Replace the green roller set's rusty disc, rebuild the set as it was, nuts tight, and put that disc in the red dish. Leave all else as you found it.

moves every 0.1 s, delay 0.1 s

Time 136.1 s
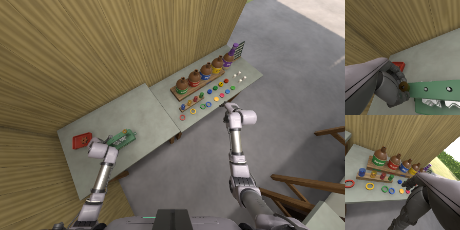C569 R587683325500600500500500600096t515488623i526605624m505606625r484606622l460602603e577648222 L384698276500600500590500457021t515472624i522435626m505435626r488441622l469440609e413643183

Lt503486496i499509497m500506498
L499500500t501495499i500503499m500502499
Lt499500500i500499500m500499500
L498500501t499500500r500499500l500499500
L497500501t499500500i500499500m500499500r500498500l500498500
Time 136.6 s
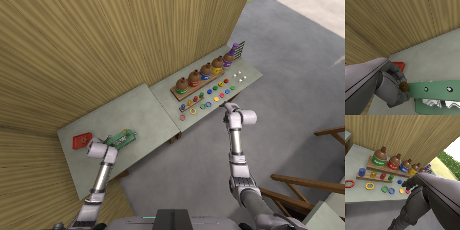C569 R587683325500600500500500600096t515488623i526605624m505606625r484606622l460602603e577648222 L384698276500600500590500457024t515473624i522435626m505435626r488441622l469440609e412643183

L495500502t500500499i500499500m500499500
L493500501t500501499i500497500m500496500r500496500l499496500
L485500497t500503499i501493500m500493500r499492500l498492500
L477500494t500504500i501492500m500492500r499488500l497487500
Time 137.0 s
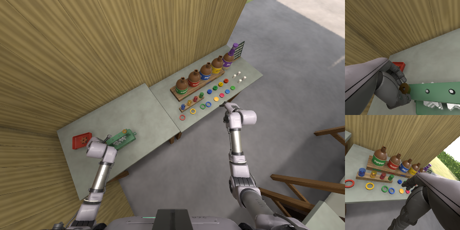C569 R587683325500600500500500600096t515488623i526605624m505606625r484606622l460602603e577648222 L382698277500600500590500457031t515479624i522433626m505433626r488439622l469438609e410643184

L473500501r499488500l498489500
L476499513
L490499523t503494500
L504499525t504495500
